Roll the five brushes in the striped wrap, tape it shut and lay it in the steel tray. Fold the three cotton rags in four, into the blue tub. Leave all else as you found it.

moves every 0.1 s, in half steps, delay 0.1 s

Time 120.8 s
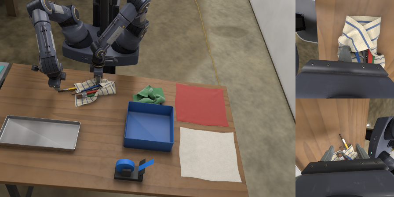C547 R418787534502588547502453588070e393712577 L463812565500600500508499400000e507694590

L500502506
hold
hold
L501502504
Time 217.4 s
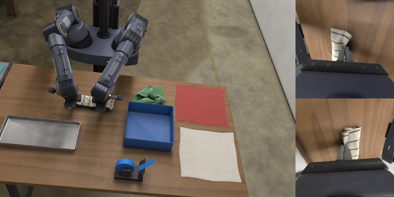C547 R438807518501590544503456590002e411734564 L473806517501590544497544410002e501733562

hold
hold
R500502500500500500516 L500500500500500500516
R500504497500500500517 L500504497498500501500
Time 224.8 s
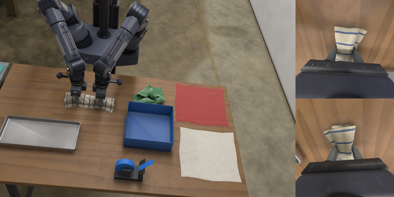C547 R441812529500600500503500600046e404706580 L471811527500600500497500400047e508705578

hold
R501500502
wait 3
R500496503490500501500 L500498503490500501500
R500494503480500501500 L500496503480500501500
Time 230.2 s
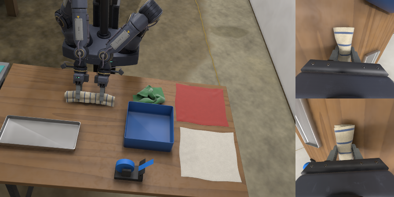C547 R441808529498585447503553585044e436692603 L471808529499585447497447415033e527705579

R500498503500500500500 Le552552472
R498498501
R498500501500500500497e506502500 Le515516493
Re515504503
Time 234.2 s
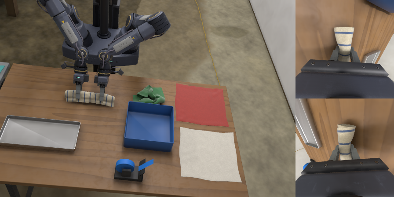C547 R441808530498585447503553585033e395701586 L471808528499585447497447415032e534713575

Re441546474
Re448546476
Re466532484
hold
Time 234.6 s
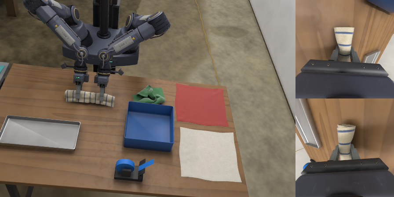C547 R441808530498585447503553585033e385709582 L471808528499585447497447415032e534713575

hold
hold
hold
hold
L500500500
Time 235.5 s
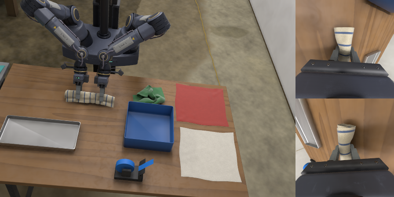C547 R441809529498585447503553585033e385710582 L471809528499585447497447415032e534713575

hold
R498498501500500500497 L501498502500500500497
R498498501500500500509 L501498502500500500496
L501498502500500500509
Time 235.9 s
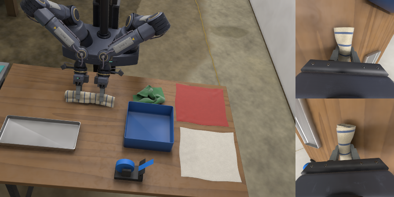C547 R441809529498585447503553585033e384710582 L471809528499585447497447415030e534713575

L501500502500500500497
hold
R501500502500500500497
R501500502500500500496 L498498501
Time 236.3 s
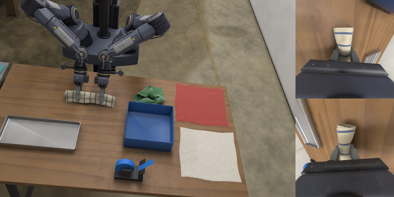C547 R441809529498585447503553585033e385710582 L471809528499585447497447415029e534713575

R500500500500500500509
R500500500498500501497
R500500503
R500500503
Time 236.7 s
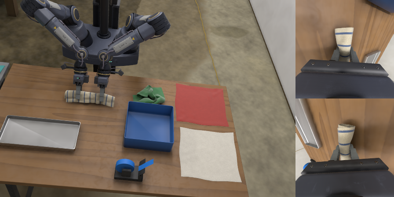C547 R441809529498585447503553585032e385710581 L471808528499585447497447415028e534713575

R500500500500500500497
hold
R501498502500500500490
R500498503500500500490
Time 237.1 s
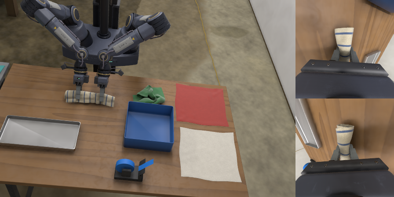C547 R441809529498585447503553585029e385710581 L471809528499585447497447415028e534713575

R500498503500500500497
hold
hold
R500498500499500498509
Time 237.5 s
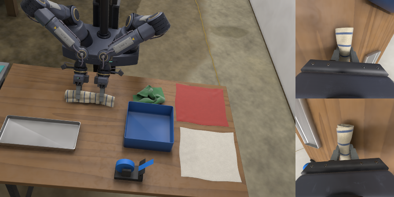C547 R441809529498585447503553585027e385710581 L471809528499585447497447415028e534713575

hold
R501500502500500500497
hold
hold
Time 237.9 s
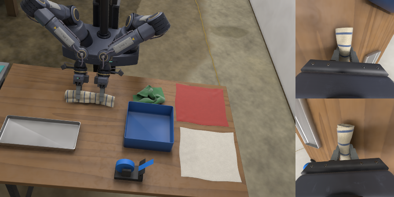C547 R441809529498585447503553585027e385710581 L471809528499585447497447415028e534713575

R498498501500500500490
hold
R500498503500500500503
hold
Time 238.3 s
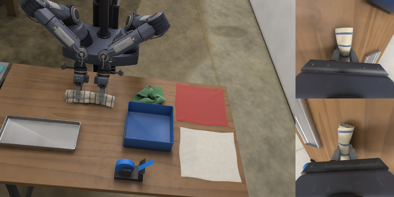C547 R441809529498585447503553585024e385710581 L471809528499585447497447415028e534713575

hold
R500498500496500501500 L501500502496500501500
hold
hold
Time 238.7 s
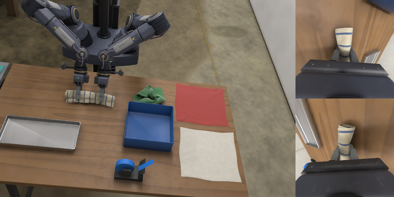C547 R441809529498584446503555584027e385710581 L471809528498584446498446416027e534713575

hold
hold
R500498503494500500500 L501498502494500500500
R500498503490500501500 L501498502490500501500
R500498503487500500500 L500498503487500500500
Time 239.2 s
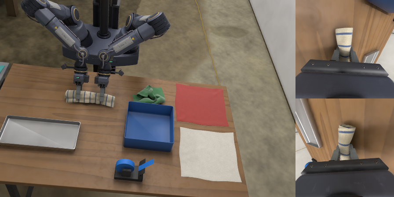C547 R441809529498582442503558582027e385710581 L471809528498582443498442418027e534713575

R500498503487500500500 L498498504487500500500
R500496503487500500500 L498498504487500500500
R500496506487498500500 L501498504487500500500
R500498506487500500500 L501496504487500500500
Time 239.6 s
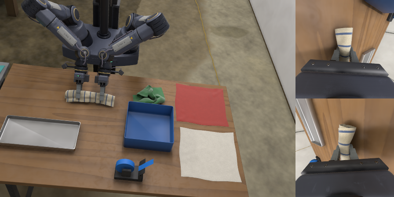C547 R441808530498576435502565576027e386711580 L471808529498576435498435424027e533714574

R500498503484500500500 L498496504484500500500
R500496503484500500500 L500496503484500500500
R500494503484500500500 L500496503484500500500
R501494504484500500500 L501496504484500500500
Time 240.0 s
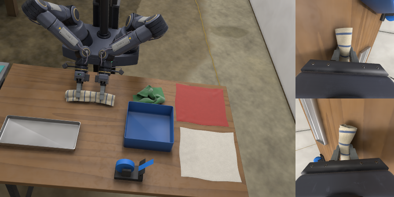C547 R441808530498568427502573568027e387713579 L471808529498568427498427432027e531716572

R501496504484500500500 L500496506484500500500
R500496503486500502500 L500494506486500502500
R500496506486500502500 L500496503486500502500
R500496506486500502500 L500498503486500499500
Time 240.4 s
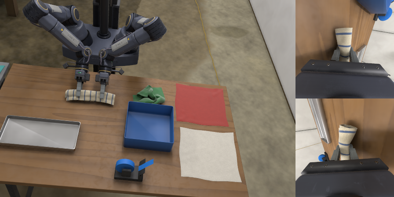C547 R441807531497560420502580560027e389715576 L471807530497560420498420440027e529718570

R501496504484500500500 L500496506486500499500
R500496503486500499500 L501496504486500502500
R500498503487500500500 L500496503487500500500
L498496501492500499500
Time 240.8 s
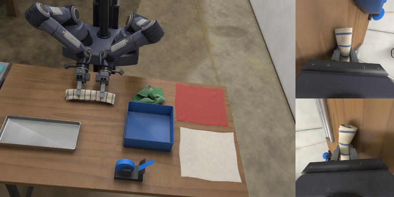C547 R441807531497550414501586550027e391719573 L471807530497550414498414450027e527722568

R501498502497500500500
L501498502
hold
hold
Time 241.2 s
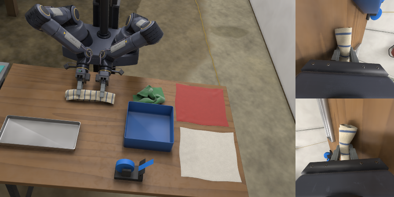C547 R441807531497550413502587550027e391719573 L471807530497550413498413450027e526722567

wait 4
R500496500500500500506 L501498502500500500506
R498496501
R496496501 L504498502
R491498502 L508498501
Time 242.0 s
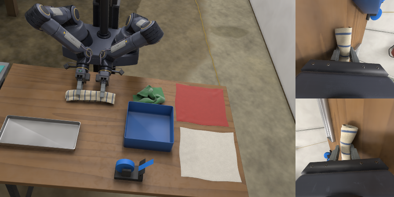C547 R441806531497550413502587550033e391719573 L472806530497550413498413450033e527722568

R483498501 L517498501
R476500502 L524498503
R471500503 L530498501
R467498504 L531498500
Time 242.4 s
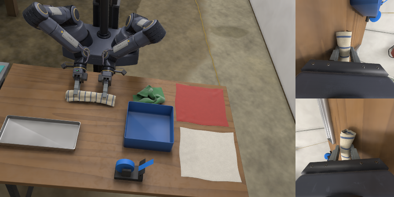C547 R436806531497550413502587550033e387718575 L476806530497550413498413450033e531720569

R466498503 L534500500
R467498502 L534500500
R464498501 L537498500
R459498504 L540496500
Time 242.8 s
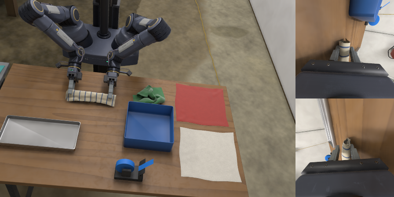C547 R427806531497550413502587550033e381716579 L485806530497550413498413450033e537719573

R456498504 L543498501
R459498504 L543498501
R466498503 L535498501
R474498504 L525498502
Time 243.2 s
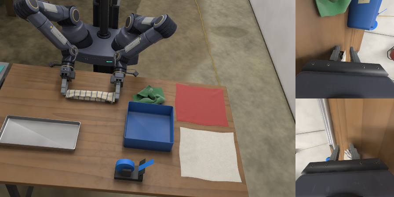C547 R420806532498550413502587550033e374714584 L493806529497550413498413450033e544716577

R487498500 L511498501
hold
hold
hold
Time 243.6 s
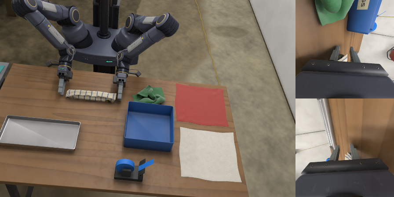C547 R418806532497550413502587550033e373714585 L494806529497550413498413450033e545716578

R495484507508500501497 L505482506
R491470511518500500500 L512462508500500500503
R486460514523500499500 L518444511
R483460517526500499500 L521436509500500500504
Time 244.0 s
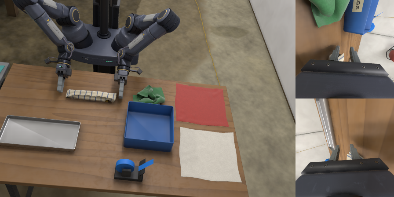C547 R416801533497559420502581559030e374703595 L496799531497550413498413450033e546708585

R483472523530500501497 L525436502499504493500
R482482528534500500500 L527440495500508484500
R480490532536500499497 L531444490500510482500
R480490535534500497500 L534442484499510483500
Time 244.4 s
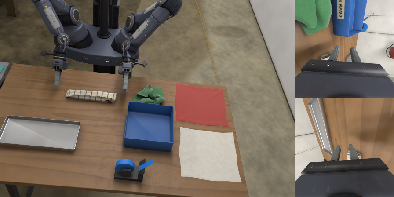C547 R412796539497577436502564577024e378691611 L502786530497550413488414451037e547695602

R483492538533502498497 L537442482500510484500
R481492540531502500500 L536444480500510484500
R480494541533500498497 L537446479499510483500
R481496545536500499500 L539446478499510483500
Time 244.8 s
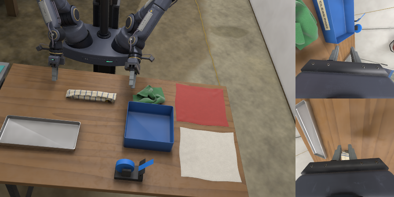C547 R408795547498590456503544590018e379687619 L510774525497550413474416452037e546688618

R484496545538500499497 L536448477500510482503
R487498543538498499500 L534454479499510480500
R489498536538498499497 L527464482499512480500
R492498528537500497500 L519476489499512483500
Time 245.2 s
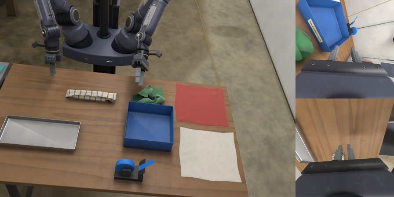C547 R404794555499598482503518598012e376688620 L518765520497550414458421456040e543685626

R497498521530500498497 L510484494498508486500
R499500511516500500500
R498500504506500500497
hold
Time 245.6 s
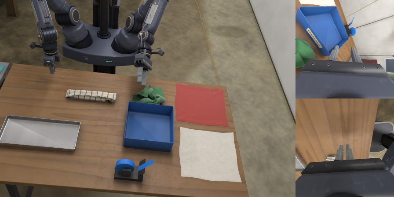C547 R404794558500600497503503600002e375690616 L519763519497550413451424458040e543684627

R498498501500500500497
hold
R501500502
R501500502 B503502500
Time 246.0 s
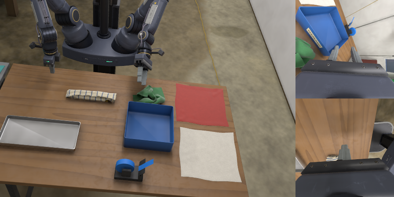C547 R404794558500600497503503600000e375690616 L519763519497550413451424458040e543684627

B513507500
B527515499
B538521499
B541522499
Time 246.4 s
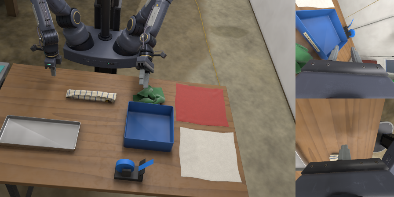C547 R409794548500600496503504600000e380690606 L524763509497550413451424458040e548684616

B536519500
B524513500
hold
hold
